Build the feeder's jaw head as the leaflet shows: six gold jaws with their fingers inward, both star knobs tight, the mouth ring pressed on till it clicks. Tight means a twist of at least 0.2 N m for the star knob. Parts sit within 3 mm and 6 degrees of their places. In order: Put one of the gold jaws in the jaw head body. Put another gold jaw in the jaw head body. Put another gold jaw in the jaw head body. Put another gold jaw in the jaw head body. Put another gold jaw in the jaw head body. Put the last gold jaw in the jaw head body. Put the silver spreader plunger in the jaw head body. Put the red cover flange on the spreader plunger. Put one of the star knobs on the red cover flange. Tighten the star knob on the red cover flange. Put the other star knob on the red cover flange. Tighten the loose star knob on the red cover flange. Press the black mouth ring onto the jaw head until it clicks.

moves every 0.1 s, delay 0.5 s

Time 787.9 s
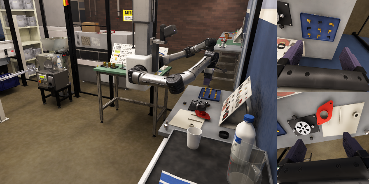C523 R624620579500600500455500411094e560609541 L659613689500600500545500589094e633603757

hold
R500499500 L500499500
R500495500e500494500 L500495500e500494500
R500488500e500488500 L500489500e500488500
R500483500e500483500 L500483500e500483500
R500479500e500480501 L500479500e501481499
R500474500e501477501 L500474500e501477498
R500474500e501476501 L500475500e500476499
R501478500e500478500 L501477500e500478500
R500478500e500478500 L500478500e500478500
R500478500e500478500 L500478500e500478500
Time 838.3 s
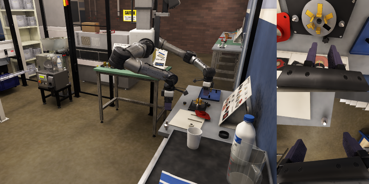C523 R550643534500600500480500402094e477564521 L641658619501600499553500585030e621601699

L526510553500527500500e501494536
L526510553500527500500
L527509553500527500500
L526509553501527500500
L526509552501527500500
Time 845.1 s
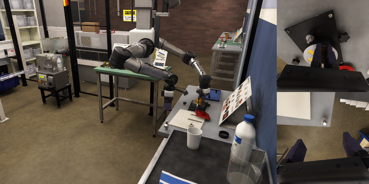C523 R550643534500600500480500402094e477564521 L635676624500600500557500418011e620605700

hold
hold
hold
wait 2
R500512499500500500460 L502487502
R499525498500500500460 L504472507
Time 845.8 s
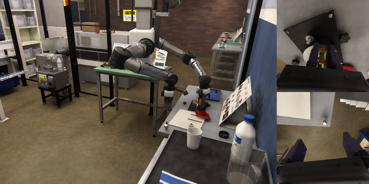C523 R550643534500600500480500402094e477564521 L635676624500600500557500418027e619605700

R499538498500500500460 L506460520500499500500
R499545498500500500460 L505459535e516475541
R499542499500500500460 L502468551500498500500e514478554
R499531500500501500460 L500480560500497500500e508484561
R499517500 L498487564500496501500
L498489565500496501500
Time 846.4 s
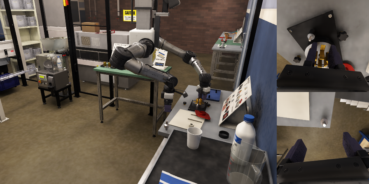C523 R550648534500600500480500402089e479564520 L635671625500600500557500418030e621602702

L499489565500497501500
L499489565500497501500
L499489564501496501500
L499489565501496500500e479484559
L499488565500497500500
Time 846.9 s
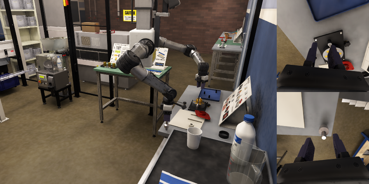C523 R550666533500600500479500402044e488568517 L637656651501600500560499420030e627593730

L498489562500497501500
L499491552
L499493539500498500500
L500496520
L500499507
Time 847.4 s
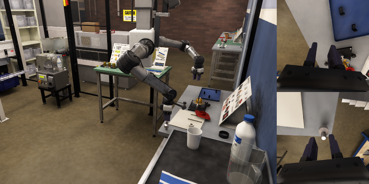C523 R550666533500600500479500402031e488568517 L636650685500600500566500425030e619586763

hold
hold
R500504500
R500509500
R500511499
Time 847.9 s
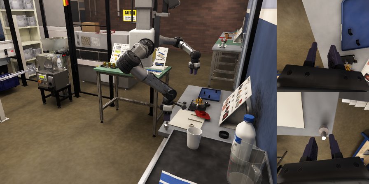C523 R550667533500600500479500402031e488569517 L636645709500600499569499427030e607581783

R500512499
R500511499
R500510499
R500506499
hold
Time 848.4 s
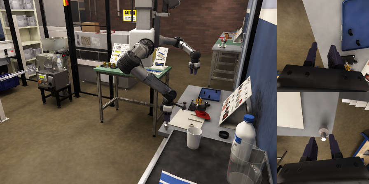C523 R550668533500600500479500402031e489569517 L636645709500600499568499427030e607581783

hold
R500500500500500500468
hold
hold
hold
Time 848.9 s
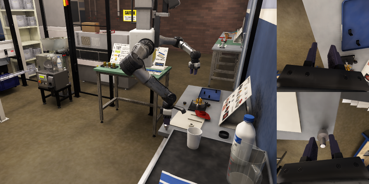C523 R550673532500600500479500402031e493571516 L636645709500600499568499427030e607581783

hold
hold
hold
hold
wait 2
R502486502
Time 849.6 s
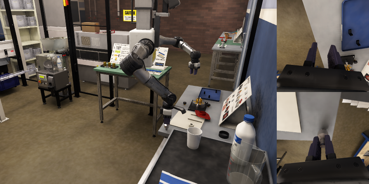C523 R550674532500600500479500402013e493571516 L636645708500600499568499427030e607581783

R506473507
R517467519
R529468533
R539473542
R542479546
R542482547
R541482546e556513499
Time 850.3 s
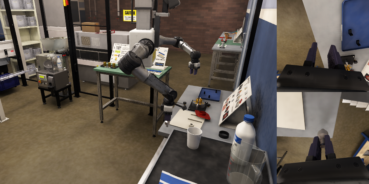C523 R551666535500600500479500402013e490569517 L636645708500600499568499427030e607581783

R541482546e561509503
R542482546e565507508
R542482547
R542482547
R541482546
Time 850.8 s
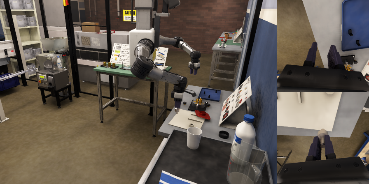C523 R572654557500600500479500402013e507575514 L636645709500600499568499427030e607581783

R541482546
R541482546e558498529
R542481547e557496534
R542481546e552495536
R541485545e548495539
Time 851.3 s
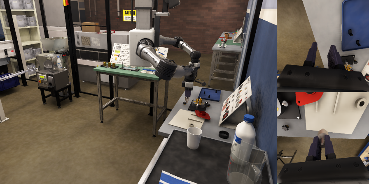C523 R594645582500600500479500402013e540579519 L636645709500600499568499427030e607581783

R538500543
R532518537
R519540523
R508554508
R500552499
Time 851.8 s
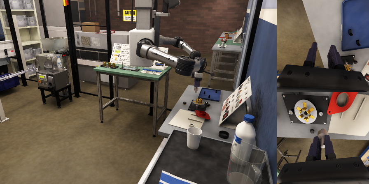C523 R616635606499600500479500402013e571579535 L636645708500600499568499427030e607581783

R499540498
R499523499e499508502
R500510499e500502501
hold
hold
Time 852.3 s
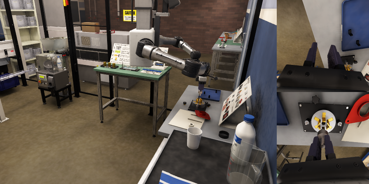C523 R628652619499600500479500402013e585587551 L636645709500600499568499427030e607581783

hold
R500501500
R499502499
R499504499
R500504499
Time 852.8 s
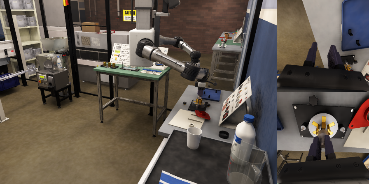C523 R627660619500600500479500402013e585592553 L636645708500600499568499427030e607581783

R500504500
R500504500
R500505500
R500505500
R500504500
R500504500
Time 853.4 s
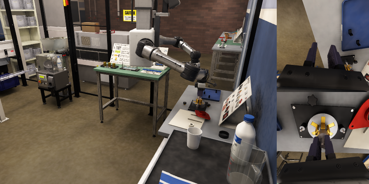C523 R627662618500600500479500402013e584593552 L636645708500600499568499427030e607581783

R500504500
R500505500
R501505500
R501504500
R500504500
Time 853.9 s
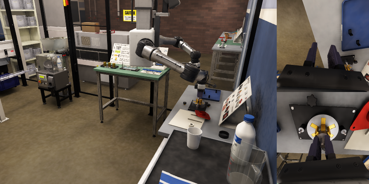C523 R627664618500600500479500402013e584595553 L636645709500600499568499427030e607581783

R500504500
R500503500
hold
hold
R500501500500500500519
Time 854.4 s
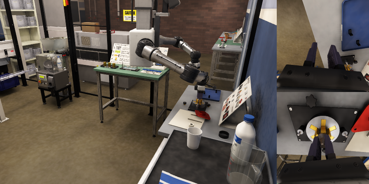C523 R627667618500600500479500402013e584596554 L636645709500600499568499427030e607581783

hold
hold
hold
hold
hold
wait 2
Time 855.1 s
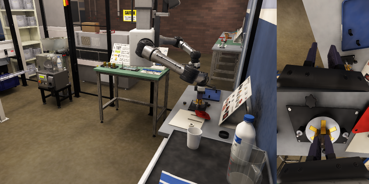C523 R627669618500600500479500402013e584597554 L636645708500600499568499427030e607581783

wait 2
R500488499500498500540
R500477495500495500540
R500476482499484500540
R498484468499472501538e490480479
R497496460499465502500e487482478
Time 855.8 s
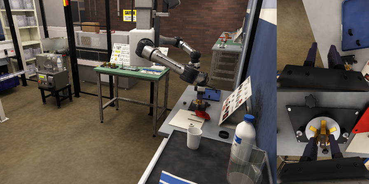C523 R627669618500600500479500402032e584597554 L636645709500600499568499427030e607581783

R498506457499462502500
R498512457499462502500
R497514459499462502500
R498520460499463502500
R498526463499467502500
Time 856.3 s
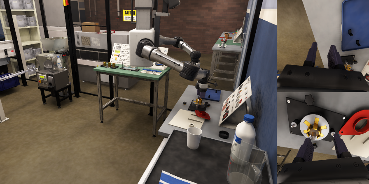C523 R627660609499600499508499400058e582590548 L636645709500600499568499427030e607581783

R499529476499478502500
R499527489500489501500
R500517498e503505504
Re502500502
hold
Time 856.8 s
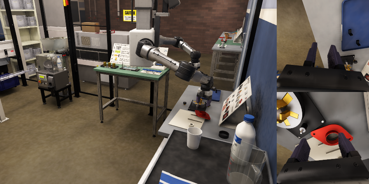C523 R625668587497600496569499428073e573588539 L636645708500600499568499427030e607581783

hold
R497498495499500500500
R496495490498501501500
R495493487
R496493489499501501500
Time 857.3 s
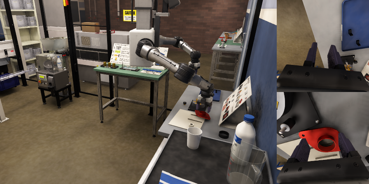C523 R625677583496600496579500439073e572591539 L636645709500600499568499427030e607581783

R497495493
hold
hold
hold
R500505500
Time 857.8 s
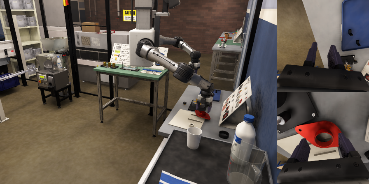C523 R623675579495600494579500438073e570590537 L636645708500600499568499427030e607581783

R500509500
R499512500
R499512500
R499512499
R499510499
hold
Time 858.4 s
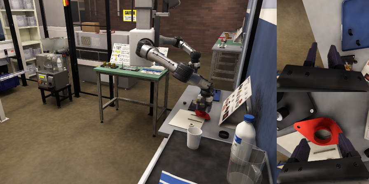C523 R623675578495600494579500438073e569589536 L636645708500600499568499427030e607581783

R500502500
hold
hold
R500500500500500500460
R500500500500500500460
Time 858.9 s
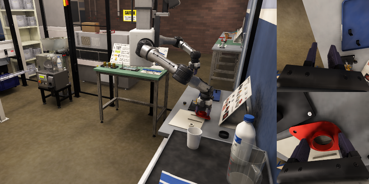C523 R623681577495600494579500438073e569593537 L636645709500600499568499427030e607581783

R500500500500500500460
R500500500500500500460
R500500500500500500460
R500500500500500500460
R500500500500500500490
R500500500500500500490
R500500500500500500490
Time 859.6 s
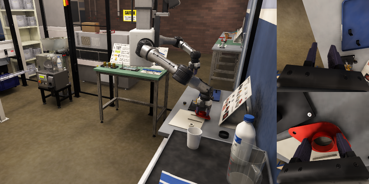C523 R623681577495600494579500438060e569593537 L636645708500600499568499427030e607581783

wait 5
R500488500
R500475500
R501460500500501500500e496478490
R501451504500503500500e498473491
R502450516500509499500
R503458531500517498500
R505473545501525497500
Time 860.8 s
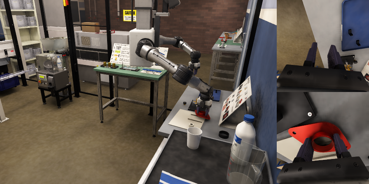C523 R622680578495600494579500438053e569592537 L636645709500600499568499427030e607581783

R506486554502530497500
R506494557502532498500e528506527
R506497557502532497500e528507530
R506509550502528497500e523514529
R504523541502523498500e517522527
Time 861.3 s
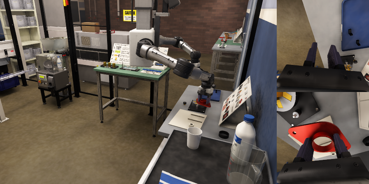C523 R623657584496600494569498428053e569582534 L636645708500600499568499427030e607581783

R502530525502514499500e510522520
R501527509
R500518500500501500500
R500508499
hold
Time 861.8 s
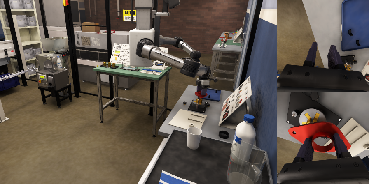C523 R627655612499600498522498402053e583585548 L636645709500600499568499427030e607581783

hold
hold
R500500499
R500501499
R500503499
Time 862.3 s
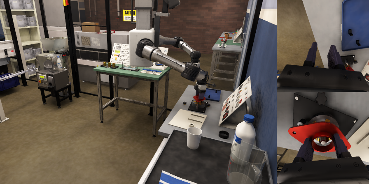C523 R627666619500600499509500400053e585593554 L636645708500600499568499427030e607581783

R500504500
R500504500
R500504500
R500505500
R500505500
R500505500
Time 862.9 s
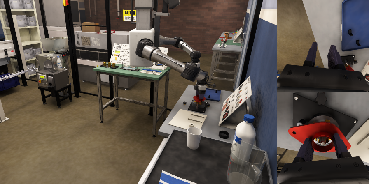C523 R627667618500600499509499400053e585594554 L636645709500600499568499427030e607581783

R501505500
R500505500
R500505500
R500505500
R500505500
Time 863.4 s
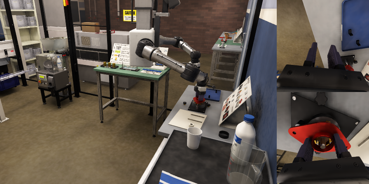C523 R627669618500600499509499400053e585595554 L636645709500600499568499427030e607581783

R500504500
R500504500
R500504500
R500503500
hold
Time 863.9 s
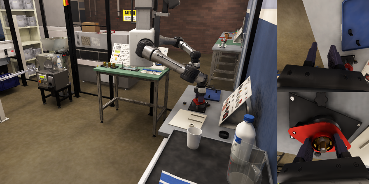C523 R627672619500600499509499400053e585597555 L636645709500600499568499427030e607581783

hold
R500500499500500499513
hold
R500500500500500500500
hold
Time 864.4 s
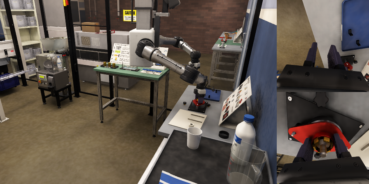C523 R627675619500600500509500400053e585598556 L636645709500600499568499427030e607581783

hold
hold
hold
hold
R501487500500497500500
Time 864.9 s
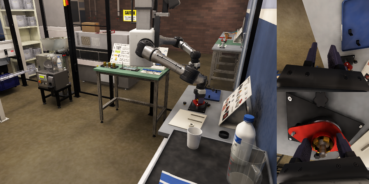C523 R627675618500600500509500400066e584598555 L636645708500600499568499427030e607581783

R502474500500490500500
R507470499500472500500e506477497
R510475499500454500500e508475500
R512482500500445500500e508480503
R512489500500443501500e507484504
R511494500499443501500
R512496499500443500500
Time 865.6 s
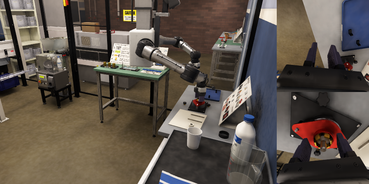C523 R627669619501600500515500401066e585595554 L636645709500600499568499427030e607581783

R512498500500442500500
R512499499500442500500e506493507
R512500499500442500500e506493507
R512501499500442499500e505494506
R511502500500443499500
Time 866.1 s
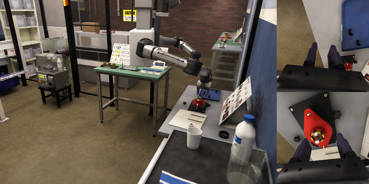C523 R633661618500600500589500454066e589586556 L636645709500600499568499427030e607581783

R512503500500443500500
R512505500500443500500
R512507500500443500500e505502510
R512512499500442500500e505503511
R511518499500445500500e505508512
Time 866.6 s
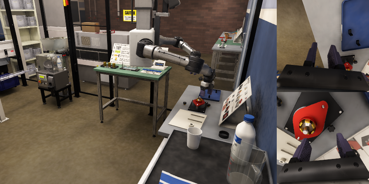C523 R640661618500600500584500555066e592583559 L636645708500600499568499427030e607581783

R507525499500461500500
R504527500500479499500
R502519500500491499500
hold
hold
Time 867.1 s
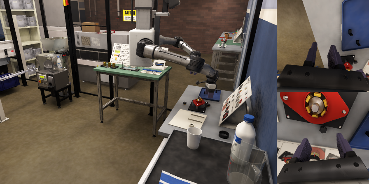C523 R646664618500600500494500600066e594584564 L636645708500600499568499427030e607581783

hold
R500506500500500500476
R500513500
R499517501
R499516501
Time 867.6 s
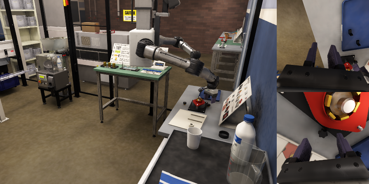C523 R648674617500600500456500590066e595590568 L636645709500600499568499427030e607581783

R500516500
R501515499
R500509500
hold
R500500500
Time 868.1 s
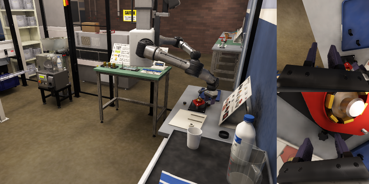C523 R648678617500600500456500590052e595593569 L636645709500600499568499427030e607581783

hold
R500500500500500500460
R500500500500500500460
R500500500500500500460
hold
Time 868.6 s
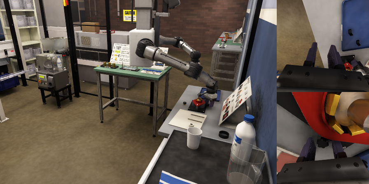C523 R648684618500600500456500590042e594597571 L636645709500600499568499427030e607581783

hold
R500500500500500500465
hold
hold
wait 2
R500488500
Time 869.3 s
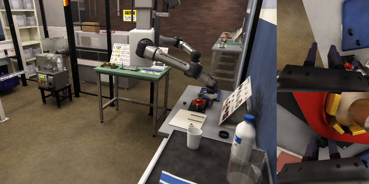C523 R648684617500600500456500590025e594597571 L636645708500600499568499427030e607581783

R499474502e502481492
R494462508500495500500e503472490
R487458517500490500500
R476468529500483501500
R470482536500479501500
R474499531500482501500
R483508521500488500500
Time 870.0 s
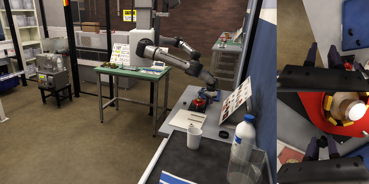C523 R648677618501600500456500590024e595593570 L636645708500600499568499427030e607581783

R492510510500494500500
R497506503
hold
hold
hold
